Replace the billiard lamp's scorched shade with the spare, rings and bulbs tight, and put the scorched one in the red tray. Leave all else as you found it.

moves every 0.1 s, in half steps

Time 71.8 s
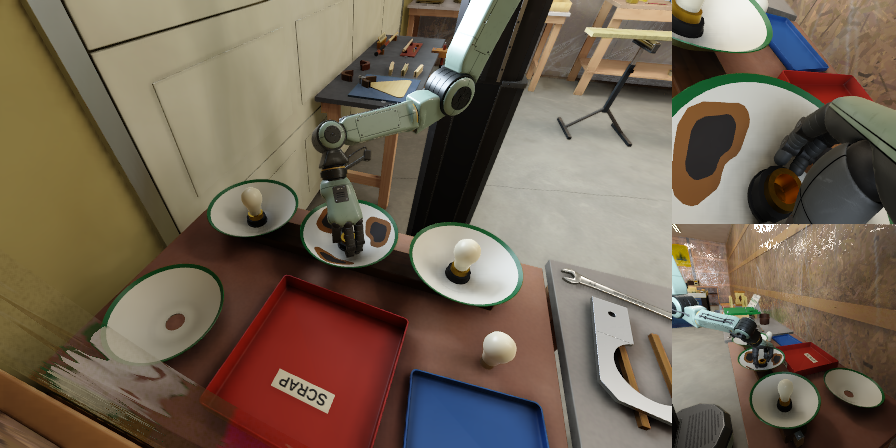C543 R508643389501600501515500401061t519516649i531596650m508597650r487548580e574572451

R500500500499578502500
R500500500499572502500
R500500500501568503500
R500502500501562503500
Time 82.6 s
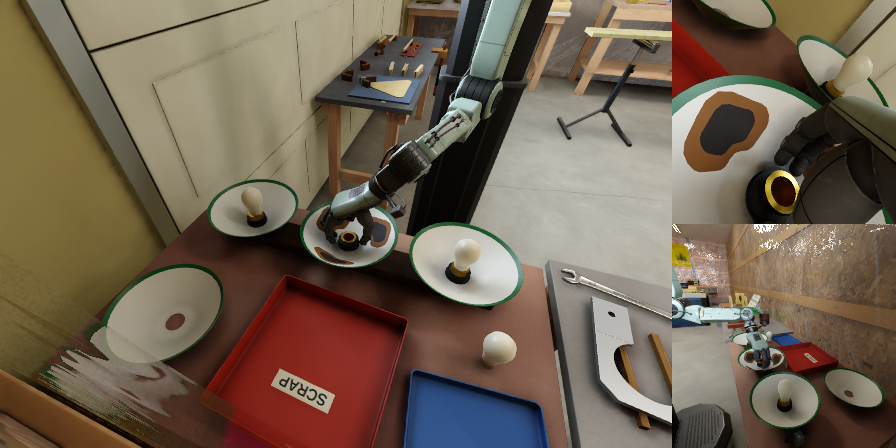C543 R508643389500600499404500527061t519516649i531596650m508597650r487549580e594576453

R501500498501574498500
R500500500501580498500
R500500500501584498500
R500500500502584497500
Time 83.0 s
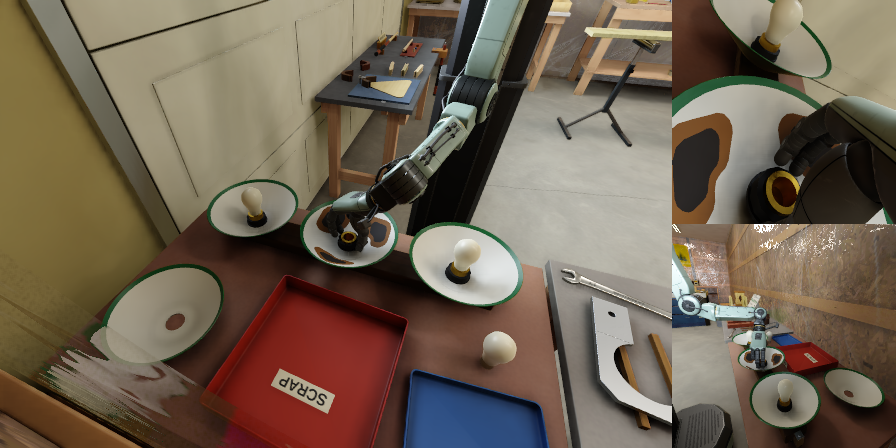C543 R508643389499600499437500578061t519516649i531596650m508597650r487549580e584572439

R499500497502584497500
R499500497501586498500
R500500500499584497500
R501500503499584497500
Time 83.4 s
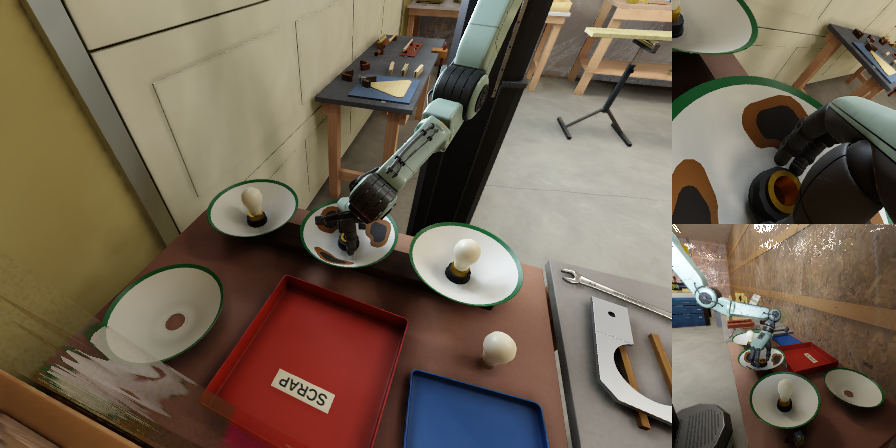C543 R508643389499600500497500600061t519516649i531596650m508597650r487549580e570563423

R502500501499584497500
R500498500500582496500t500503500i500497500m500496500
R500498500498574496500t500505500i500495500m500494500
R500498500498556496500i500495500
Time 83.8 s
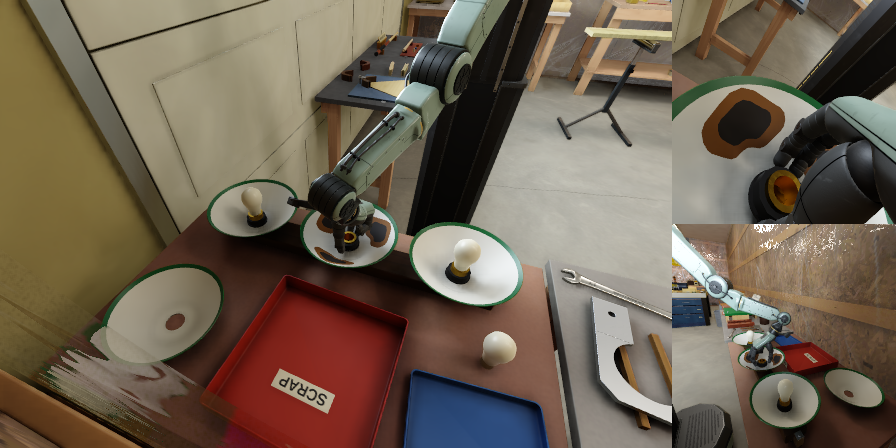C543 R508643389499600500552500585053t520520649i531592650m508592650r487549580e554550415

R502500501499528497500t500504500i500494500m500494500
R500498500498508499500t500504500i500494500m500494500
Rt500499500i500494500m500499500
Rt500503499i500498499m500498498
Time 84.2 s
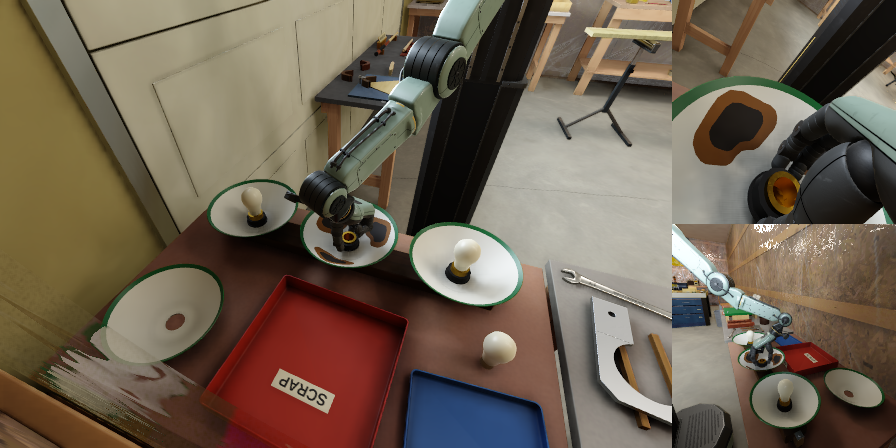C543 R508643389500600500558500581049t520520649i531588651m508589651r487549580e550547414

R498500499498490499500t501514497i499494498m500493497r500500498
R498500499498464499500t502525495i499489497m500488496r500500496
R501500498500440500500t502528494i498486497m500486496
R501500498502426501500i499485497m500485496r500500496
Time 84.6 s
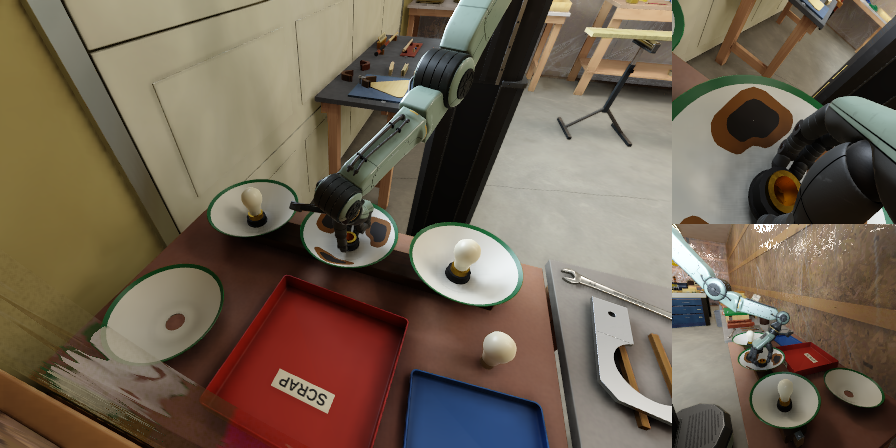C543 R508643389501600500529500596045t520523648i531587650m508588649r487549576e556552416

R500500500499420502500t502527494r500500497
R502500501499416502500r500500497
R500500500499416502500i498486497r500501497
R500500500499416502500
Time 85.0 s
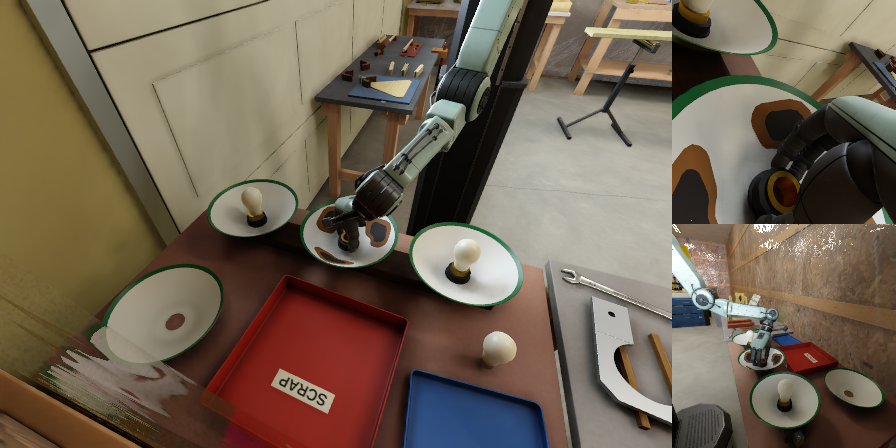C543 R508643389501600499466501594045t520523649i531586650m508588650r487549572e572565426

R500500500499414502500t501528493r500501497
R502500501501414503500
R502500501499416502500r500501497
R502500501499418502500
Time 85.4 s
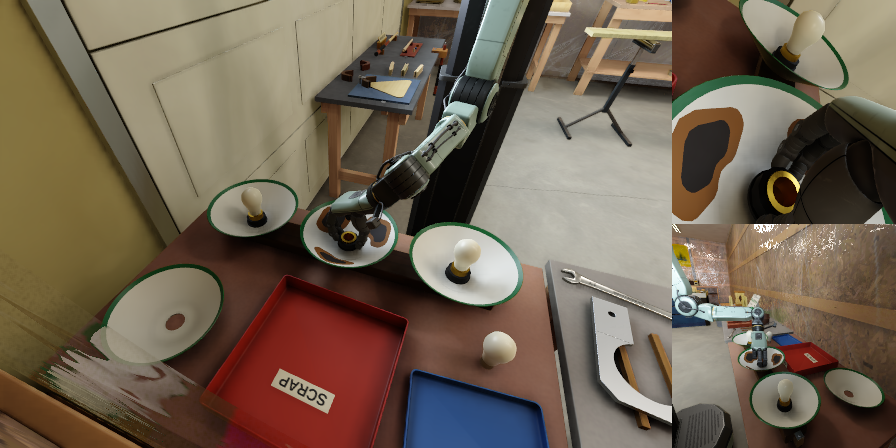C543 R508643389501600500416501554045t520523649i531586650m508588650r487550569e586573442

R501500503499420502500
R501500503497426501500r500501499
R501500503497432501500
R501500503497436501500
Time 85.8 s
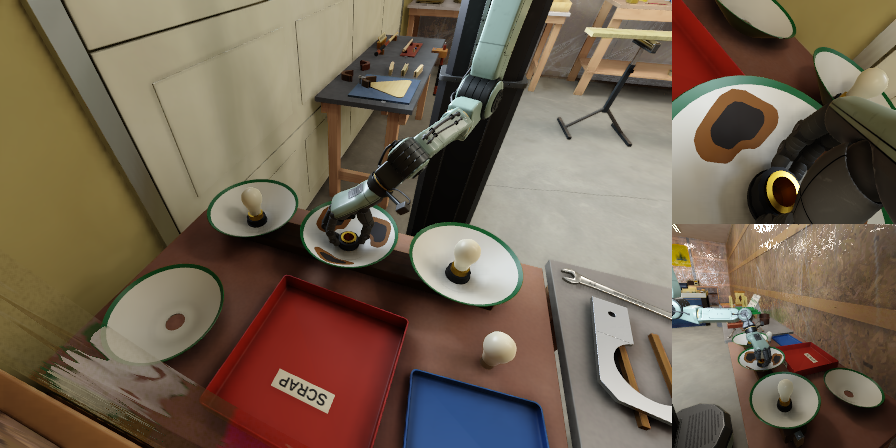C543 R508642389501600500400501501045t521523649i531587650m508588650r487551567e595577455

R501500503497440501500
R501500503499446502500
R499500502500450500500
R499500502498452499500
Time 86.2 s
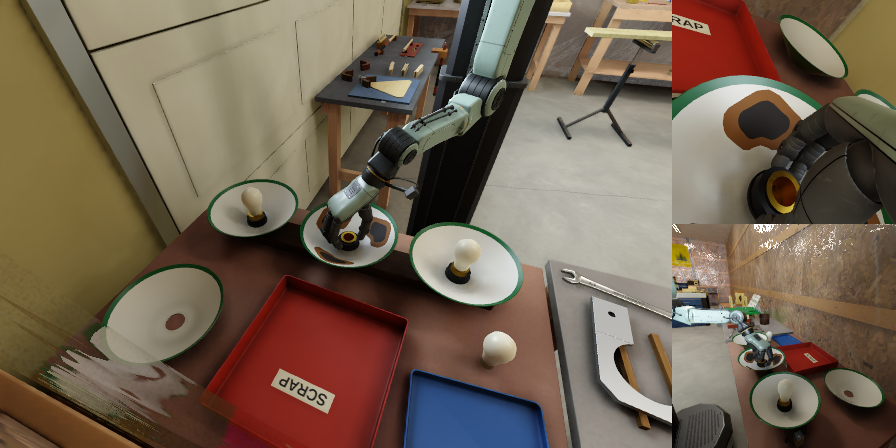C543 R508642389500600501408500460045t521523649i531587650m508588650r487552567e599577461

R499500502498454499500
R499500502498454499500
R499500502498454499500
R499500502498454499500
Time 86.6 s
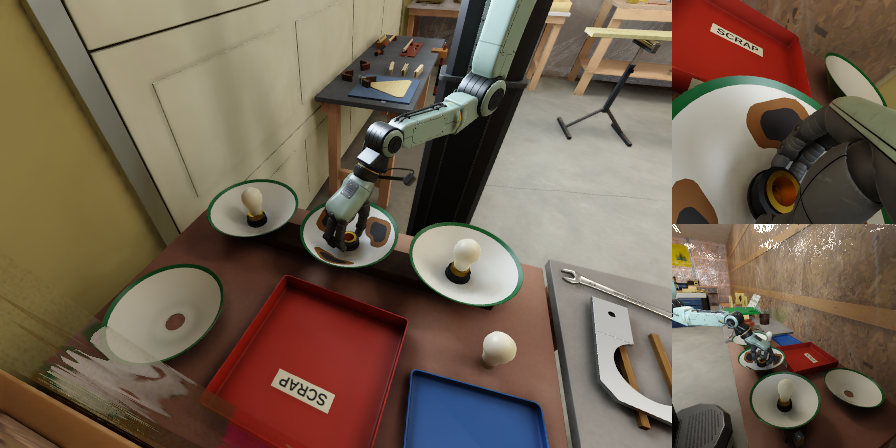C543 R508642389500600500428500431045t521523649i531587650m508588650r487552567e599577461

R499500502498452499500
R499500502498450499500t499527493
R499500502499446497500
R499500502499442497500
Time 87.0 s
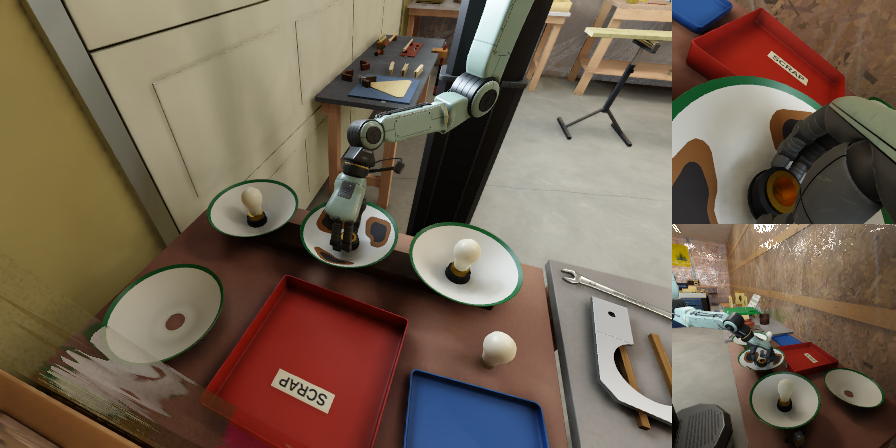C543 R509642389500600500461500408045t521523648i531587650m508588650r487552567e593577459

R499500502499436497500
R499500502499432497500
R496500502499426497500
R497500501499420497500
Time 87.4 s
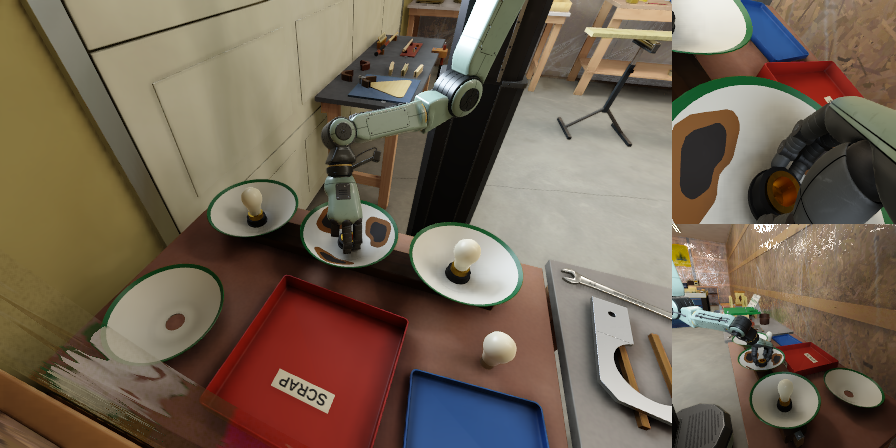C543 R509642389499600500515500401045t520523648i531587650m508588650r487552567e580574454

R497500501499416497500
R497500501501414498500
R497500501501412498500
R497500501501410498500
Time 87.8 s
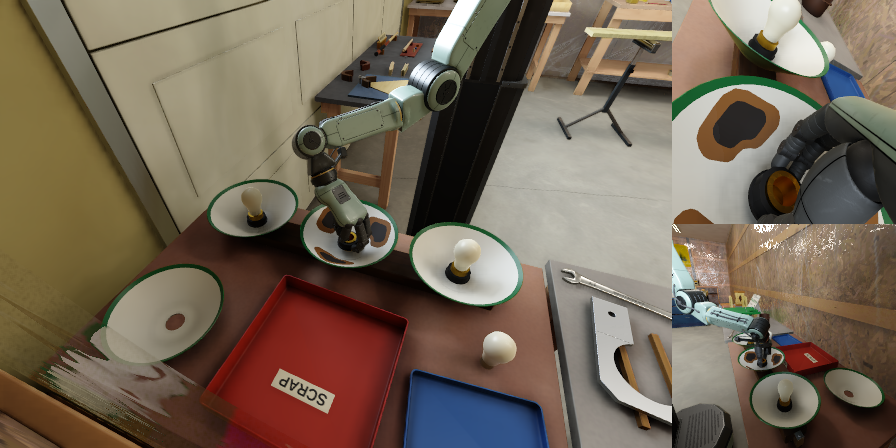C543 R509642389499600499573500432045t520523648i531587650m508588650r487552567e561566444

R498498499501410498500
R498496499502410497500
R498492499502414497500
R498490499503424499500
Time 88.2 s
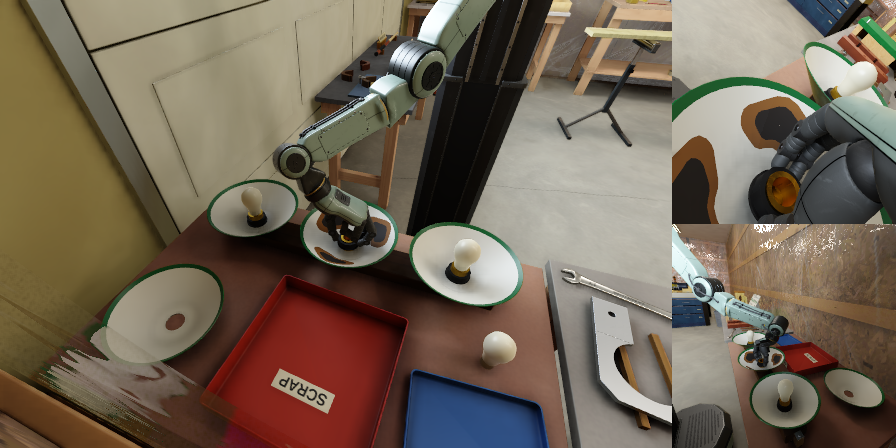C543 R508642389500600499600500492045t519524648i531587650m508588650r487552567e545552430

R500490500502444501500
R500492500501472498500
R500494500501492498500
hold
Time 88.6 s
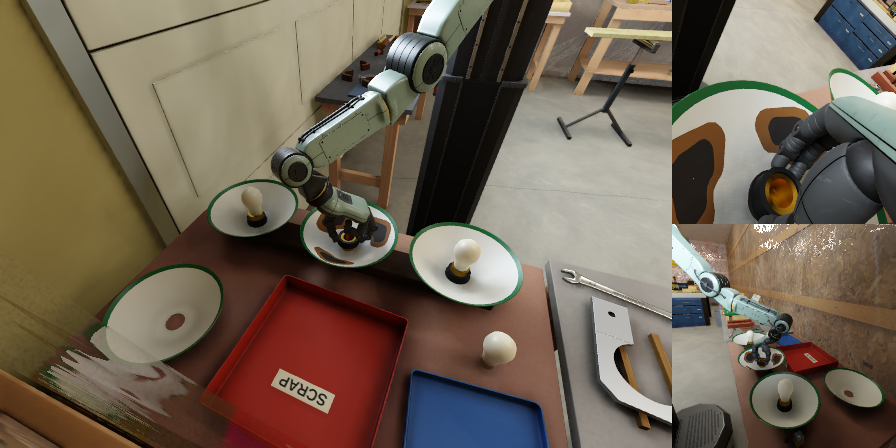C543 R508641389500600499599500512045t519523648i531587650m508588650r487552567e543547424

hold
R501490498
R499478497t503527494
R498468496500502500500
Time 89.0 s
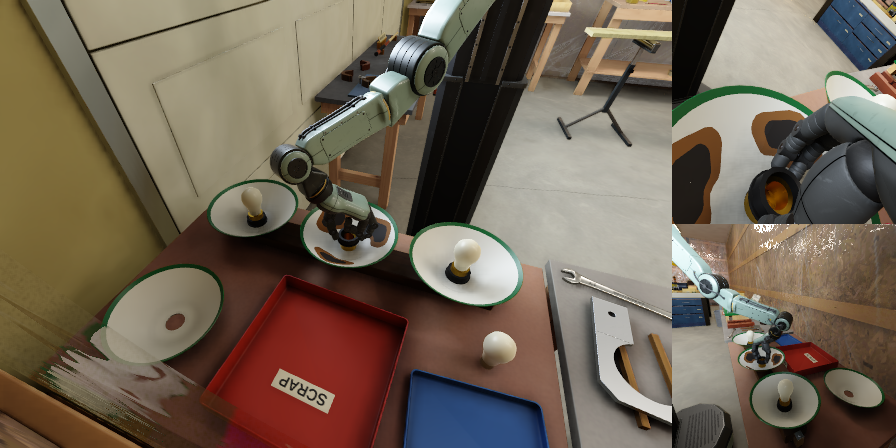C543 R508637389501600500599499511045t520523648i532587650m508588650r487552567e544549425

R497464491498506499500
R491468470496516495500
R487472449493528493500
R489468431484540495500
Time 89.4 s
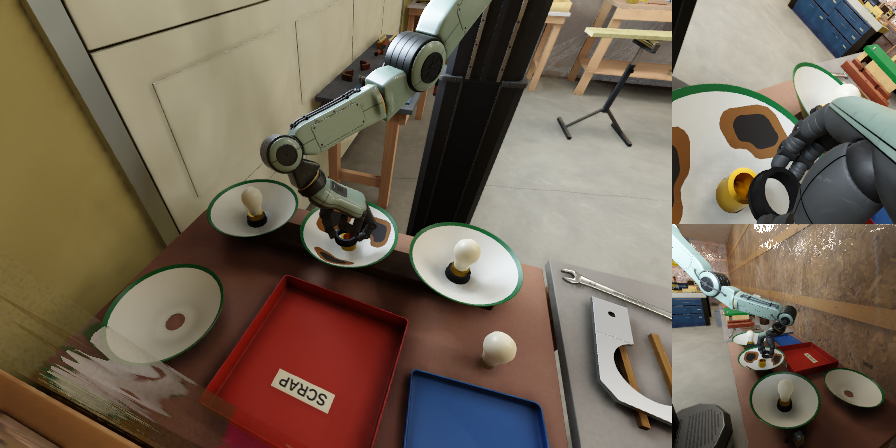C543 R506630381503600495600497495045t520523648i531587650m508588650r487552567e542547424

R500468426478546498500
R513472439479540503500
R523476457481532507500
R528480463483528508500
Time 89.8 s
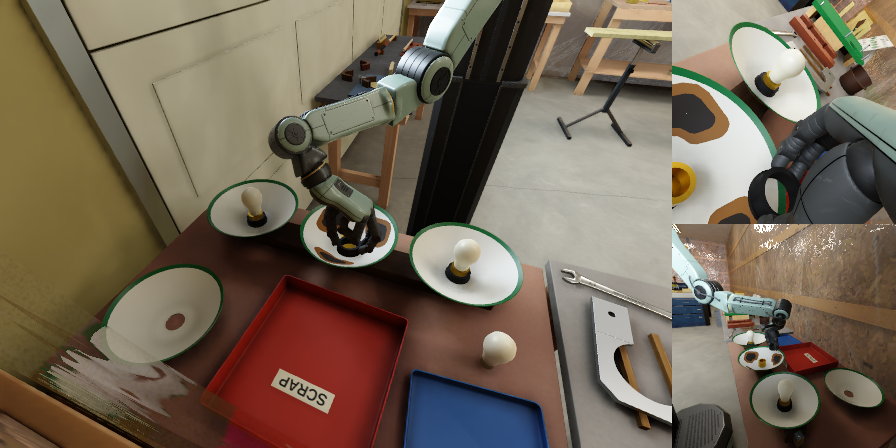C543 R509624368497598481595497468045t520523648i531587650m508588650r487552567e550555429

R536484462483528508500
R545488460485528509500
R553490458485530509500
R567494443486534507500
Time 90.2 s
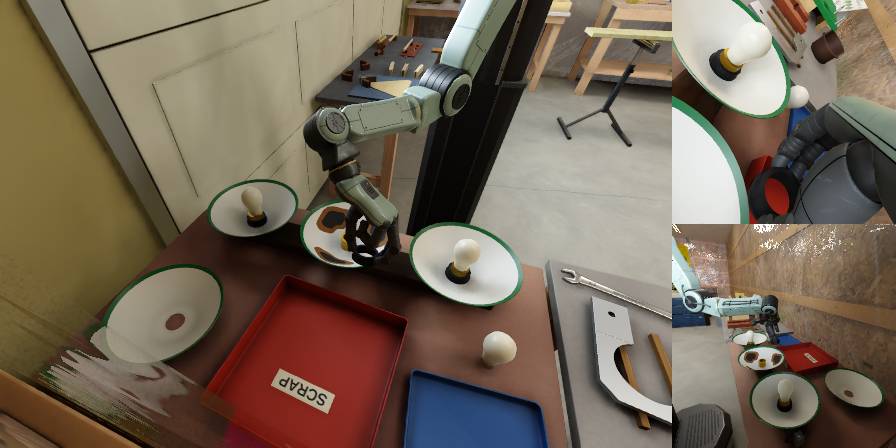C543 R518621358484595472585499447045t520523648i531587650m508588650r487551567e565566436

R580504428488538504500
R576518418495540497500
R568532413501540487500
R561544413507540478500
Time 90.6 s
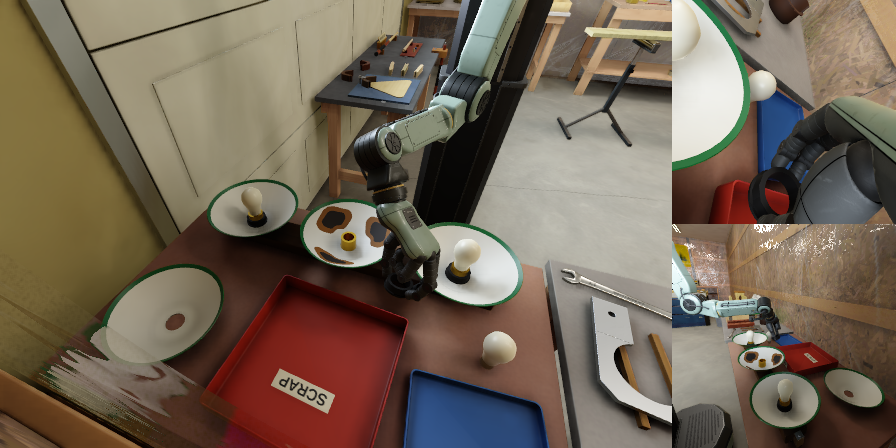C543 R535626339482596477565494424045t520523648i531587650m508588650r487552567e578571437

R556554417513540473500
R555564429518540471500
R556572443519538474500
R545576467518530483500
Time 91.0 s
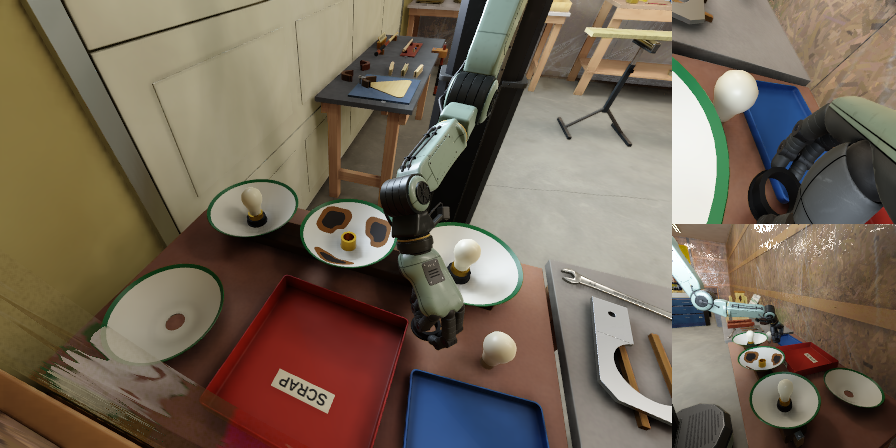C543 R547641326498600495539496408045t520523648i531587650m508588650r487552567e578567427

R529574488514518490500
R515560498506508494500
R504546500
R502534501
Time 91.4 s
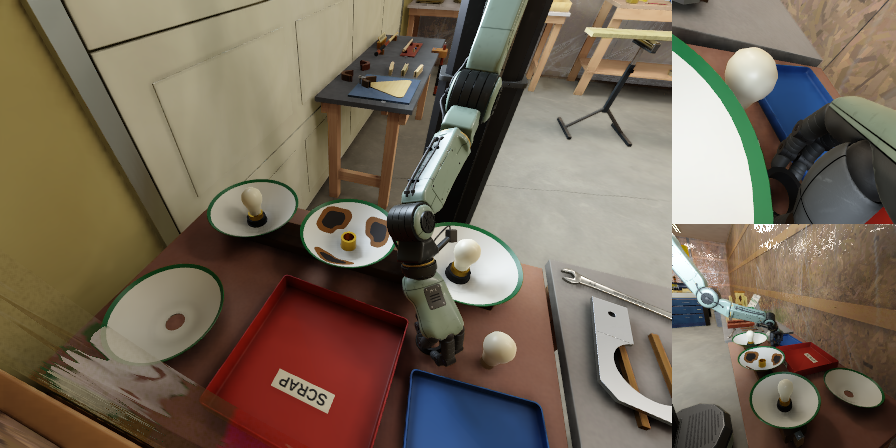C543 R550653325501600500533499406045t520523648i531587650m508588650r487552567e576564421

R502524501
R502512501
hold
R499500502
hold
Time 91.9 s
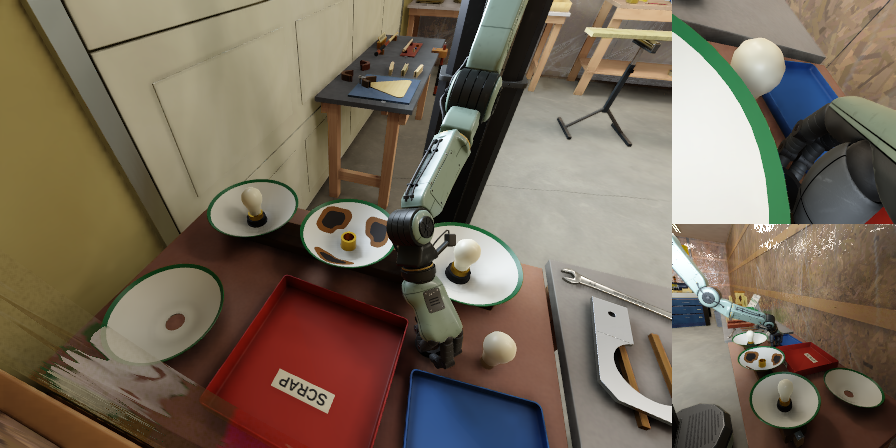C543 R550655325501600499533499406045t520523648i531587650m508588650r487552567e576563419

hold
R500502500
R500504500
R498506499
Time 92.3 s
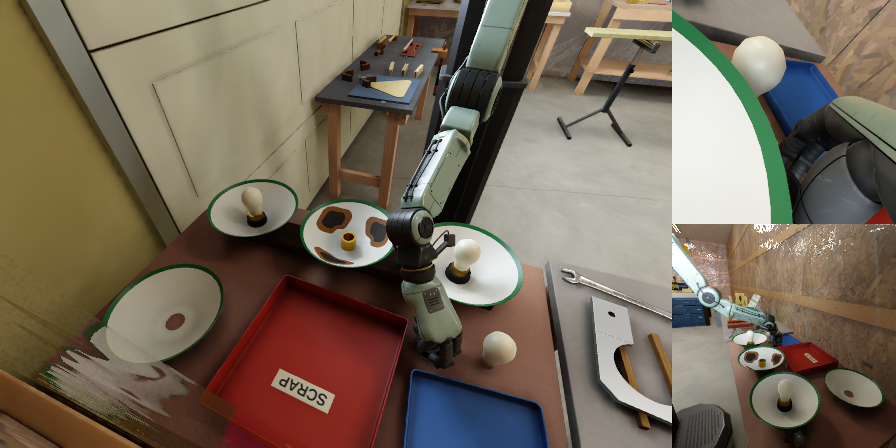C543 R550656325501600499533499406045t520523648i531587650m508588650r487552567e576563419

R498506499
R500506500502500501500
R500508500
R500508500
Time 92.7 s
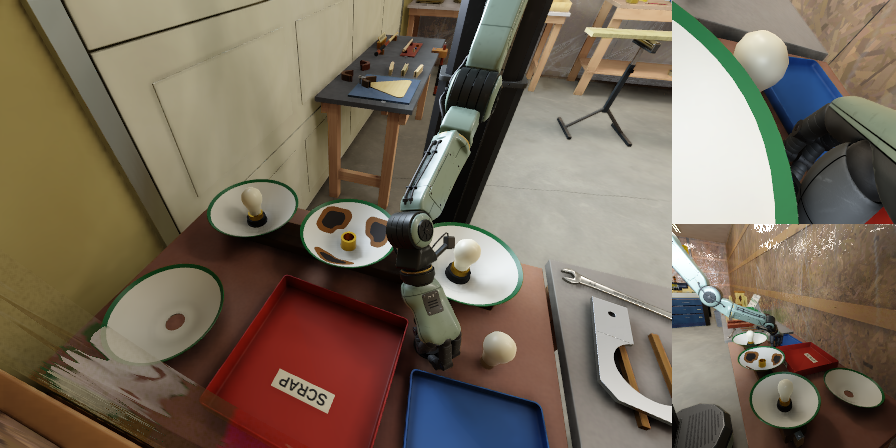C543 R550657325500600500533500406045t520523648i531586650m508588650r487552567e575562418

R500500500
hold
hold
hold
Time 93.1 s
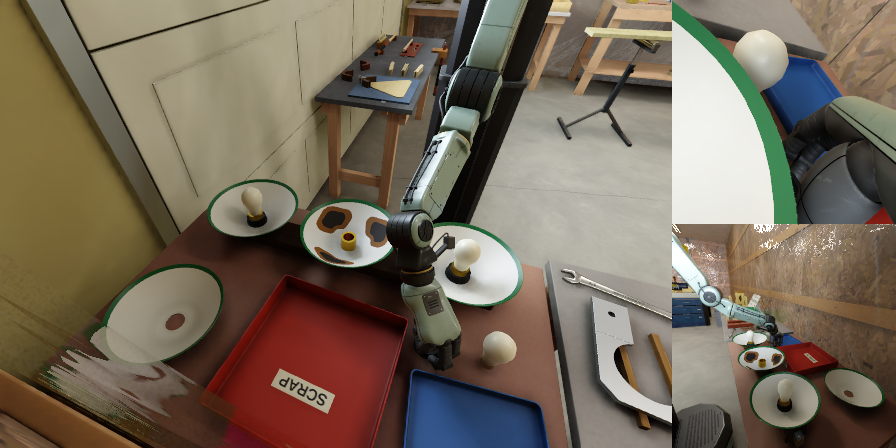C543 R550657325500600500533500406045t520523648i531586650m508588650r487552567e575562418

hold
hold
R500500500t502525494i497487497m500487496
Rt501511498i499494499m500494499
R500498500500498500500t500499500i501500500m500500501
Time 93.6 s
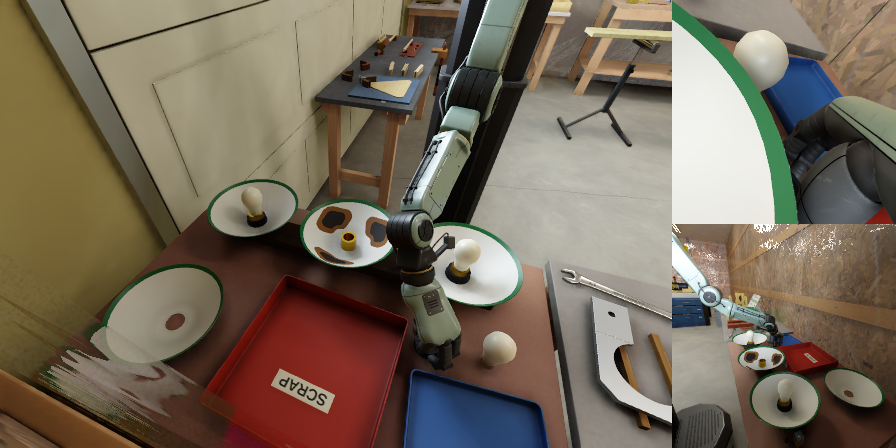C543 R550657325500600500533500406046t520522648i531587650m508588650r487552567e575562418

Ri501501500m500501500
R500500500i500501500
Rt500501500i499501500m500501499
Rt500499500i499502500m500502500
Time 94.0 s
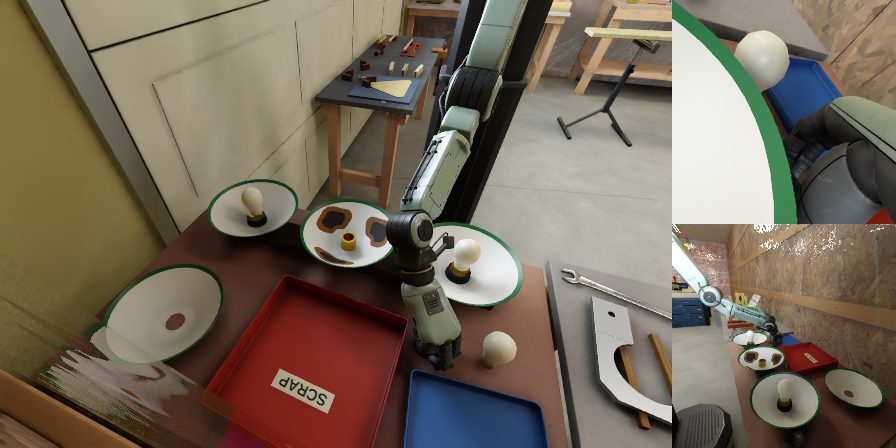C543 R550657325500600500534500406049t520520649i532589650m508590650r487552567e575562418

Rt500495500i500506500m500506500r500499502
R500496500t500491500i500511500m500510500r500498506
R500486500500502500500r500497508
R500470500t500506500i499495500m500495500r500498510
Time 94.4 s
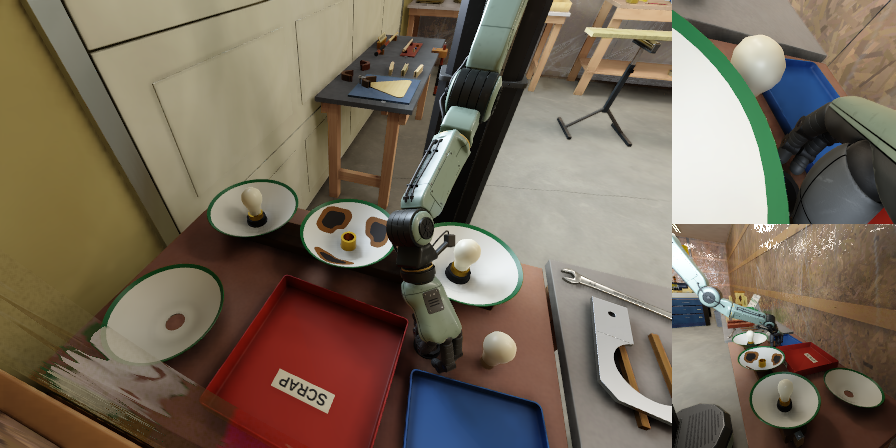C543 R550655325500600500533500406067t520513649i531599650m508599650r487549574e575563419

R500448500497500501500t500510500i499490500m500489500
R494430501495496504500t500513500i499488500m500488500
R483414504486488510500t500507499i500498499m500498499
R473410513480480516500t500499500i500499500m500499500
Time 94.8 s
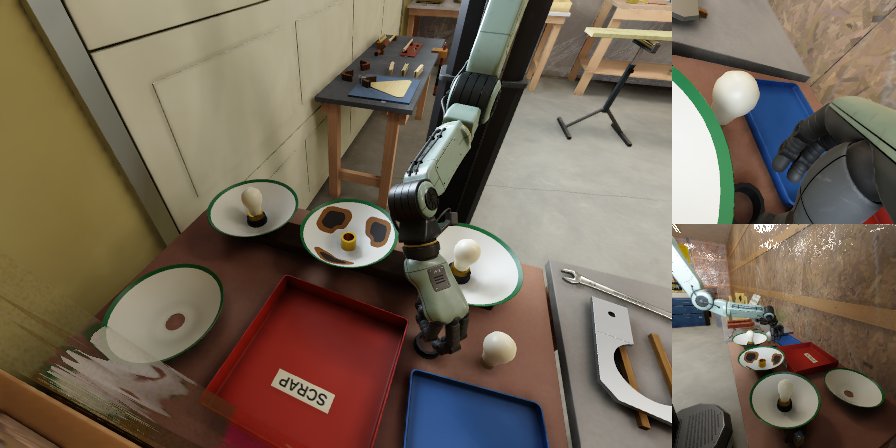C543 R547638325495600492539495408043t520526648i530588649m508588649r487548580e579567426

R464428538475474520500t499500500i500498500m500498500
R454450561478474524500t500503500i500499500m500498500
R452472579497480527500t501520496i499491498m499491497r500500497
R452486583522488526500t500501500i500499500m500499500r500500501
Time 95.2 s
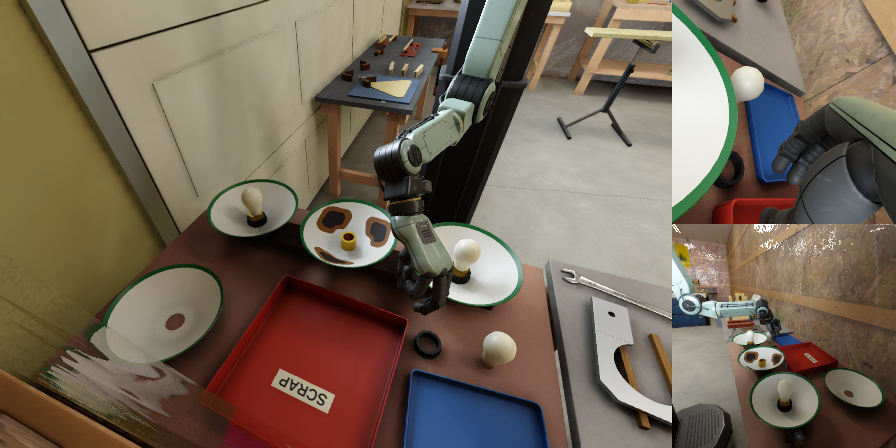C543 R537628339479596482555497417029t520535647i530583649m508582648r487548578e582572438

R461498565544496524500t500503500i500498500m500498500r500501500
R467504543558506521500t499494502i501503501m500502502r500500502
R474508529565514520500t500501501i501498501m500497501
R479510525568518520500t500502501i500497501m500496501
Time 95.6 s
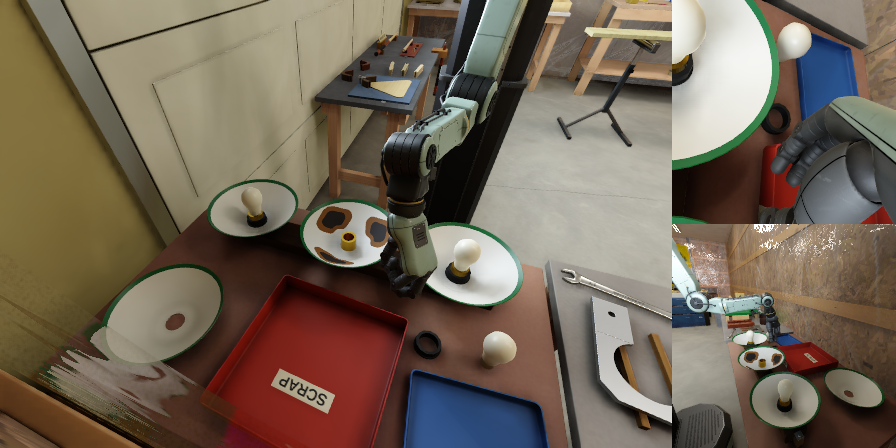C543 R530629351464590525548540422032t520531649i531583650m508582650r487548580e580569431

R483508522561516516500t500504500i500495500m500495500
R485510519552516512500t500505500i500494500m500495500
R488512519546514510500t500505500i500494500m500495500
R488516523535512508500i500494500m500495500
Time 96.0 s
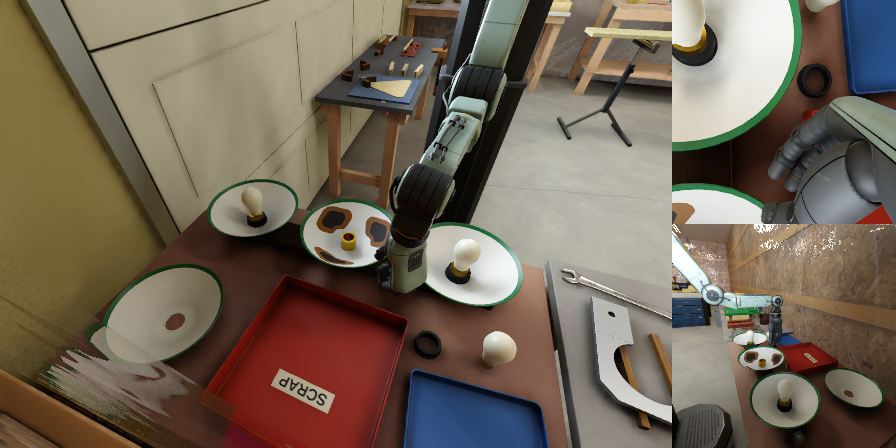C543 R526631357462570560535571439020t520537649i531576650m508576650r487548580e575560415

R487520525525508506500t500504500i500494500m500495500
R485522526512504503500t500504500i500494500m500495500
R488522523t500505500i500494500m500495500
R489520521t500505500i500494500m500494500
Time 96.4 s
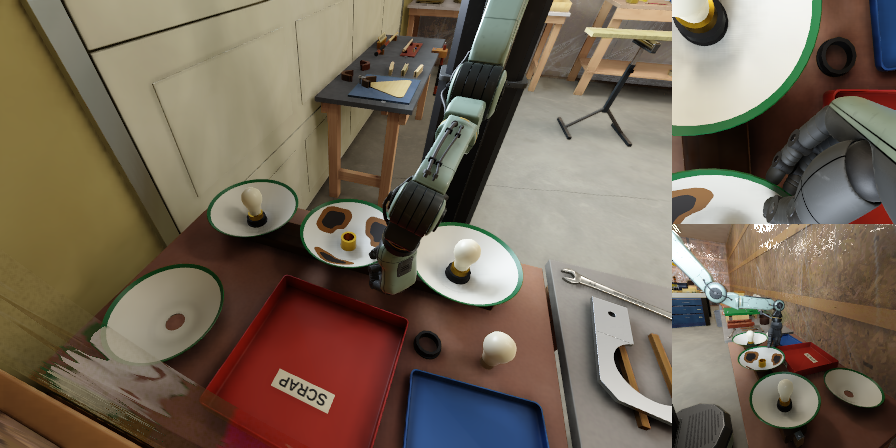C543 R523636363463564567531577444008t520542649i531569650m508570650r487548580e573557412

R492516516t499505500i500494500m500494500
R496508509t499505500i500494500m500494500
R499502502t500505500m500495500
Rt501507498i499496498m500496498r500500499
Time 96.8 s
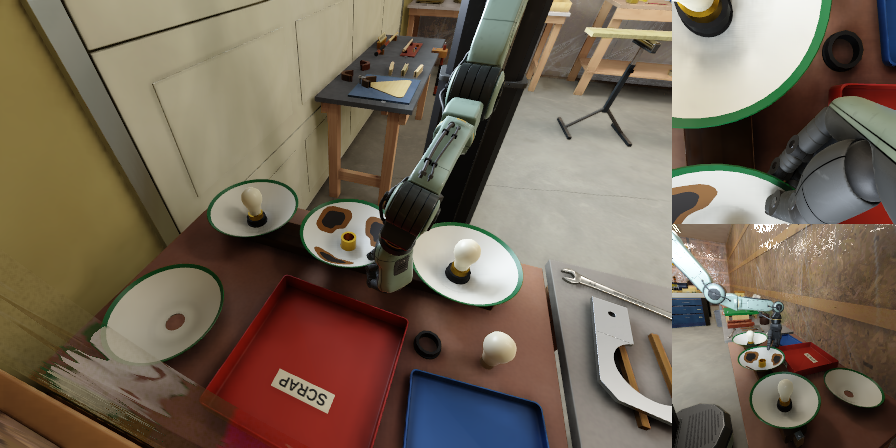C543 R523637364463565567532576444000t519545650i531563651m508564651r487548580e573558413

Rt503521491i497490495m499490494r500500497
Rt505534483i496484492m498485490r500500496
Rt505537481i496482491m498483489r500500496
Rt505536482m500482490r500500496
